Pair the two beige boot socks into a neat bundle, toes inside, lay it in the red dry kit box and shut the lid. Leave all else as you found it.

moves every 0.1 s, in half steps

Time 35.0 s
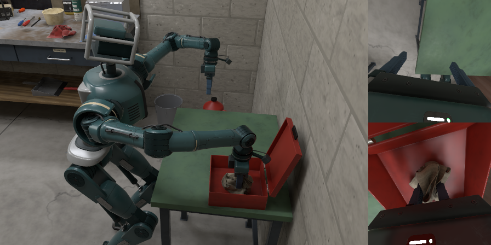C535 R551725471500600500490500401030e481655447 L532700604497598480487479403110e486664671

R500514500
hold
hold
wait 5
R499506498500500500520
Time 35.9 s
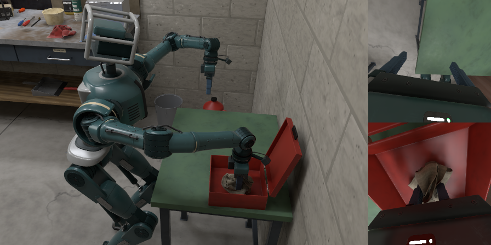C535 R551726471501600500490500401031e481656447 L532700604497598480487479403110e486664671

R499502498500500500538
R500500500
R500496500498500501540
R500494500498500501534
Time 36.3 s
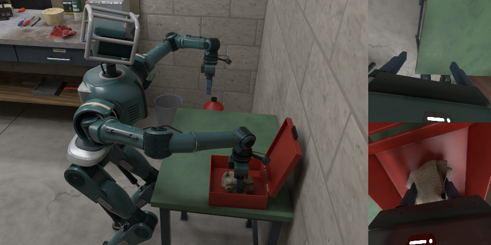C535 R551725471500600500490500401066e481656447 L532700604497598480487479403110e486664671

R500492500500500500540
R500492500500500500534
R500484500
R500450500e493474505
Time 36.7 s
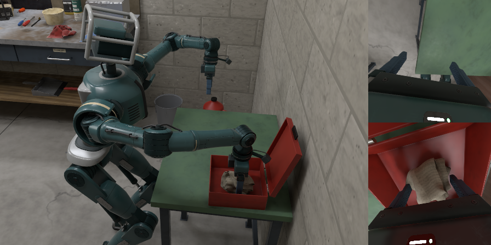C535 R551722471500600500490500401102e481655447 L532700604497598480487479403110e486664671

R500412500e491458508
R503396501501500497500e487454509
R504400502501500494500
R509408499499500488500
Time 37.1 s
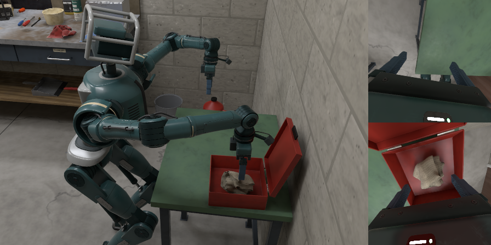C535 R552701471503600500490500401104e479646448 L532700604497598480487479403110e486664671

R513414498497500482496
R518426497496500473500
R523432498496500466494
R525438497497500463500
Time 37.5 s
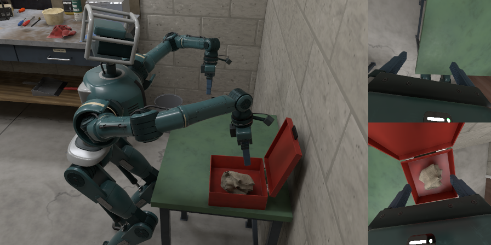C535 R556686471524597497490500401098e473640447 L532700604497598480487479403110e486664671

R525438497497498463497
R525438497497500463500e465476485
R523438498497500463497
R525436497495500462500
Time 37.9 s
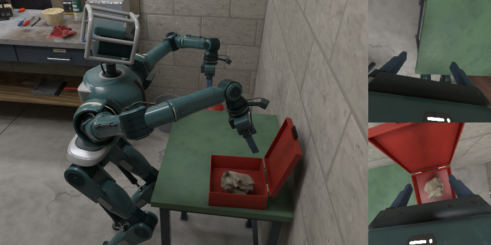C535 R561674470546589495490500401092e467635444 L532700604497598480487479403110e486664671

R525436497497500463500
R529436497498500465500
R537442497497500468500
R557454495497500475500
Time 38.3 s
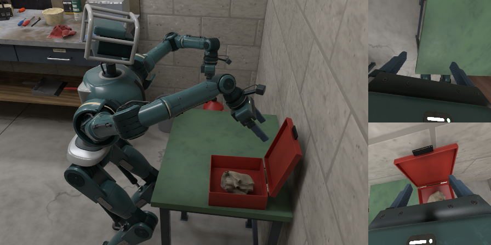C535 R568660469568573493490500401092e463633442 L532700604497598480487479403110e486664671

R575466492499500484500
R592478492
R596486492
R564494494
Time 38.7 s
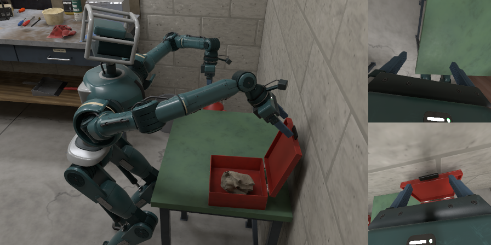C535 R585655468571570493490500401092e475636452 L532700604497598480487479403110e486664671

hold
hold
hold
R513514501500500500495
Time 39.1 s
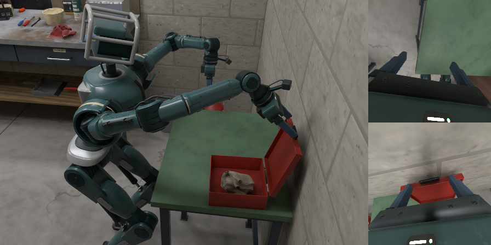C535 R588655468572569493490500401092e477636455 L532700604497598480487479403110e486664671

R524526500500500500492
R530532501
R528528502
R517518500
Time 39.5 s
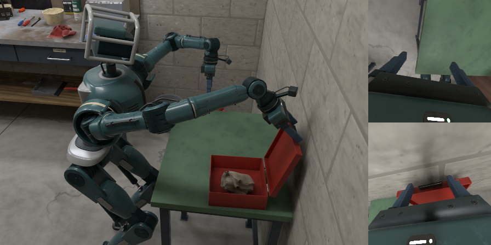C535 R594661468572570493490500401084e482640458 L532700604497598480487479403110e486664671

hold
hold
R500498500500500500470
R500500500
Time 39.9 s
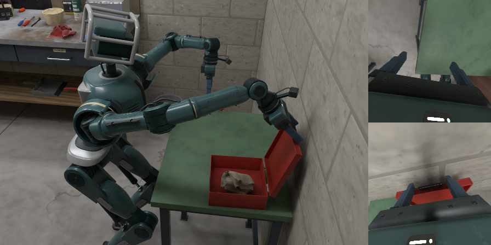C535 R594662468572569493490500401078e482641458 L532700604497598480487479403110e486664671

hold
hold
hold
hold
R500500500500500500492
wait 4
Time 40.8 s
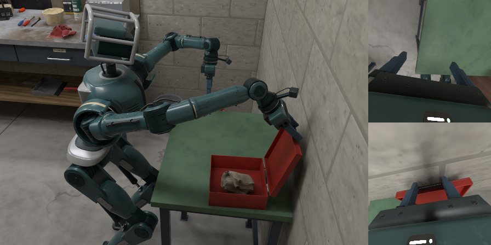C535 R594662468572569493490500401060e482641458 L532700604497598480487479403110e486664671

R452492504500500507500e466474472
R405486510500500514500e436458450
R377492512501500519500e425460440
R381504512502498520500e431474446
